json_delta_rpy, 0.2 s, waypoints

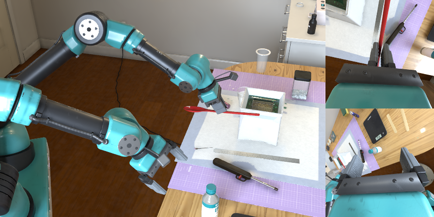R 505 -401 368, 60 -18 -78, -70 -58 -41, 94. L 812 25 225, 46 -21 -86, -40 -91 0, 11. Camera 308 -1189 1146, 19 80 -58, 97 -24 -2

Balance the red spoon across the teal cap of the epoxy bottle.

{"right": {"position": {"x": 0.0, "y": 0.0, "z": -0.1}}, "left": {"position": {"x": -19.7, "y": -51.2, "z": -6.0}, "rotation": {"roll": -0.5, "pitch": 0.0, "yaw": -1.0}, "grip": 0.00}}
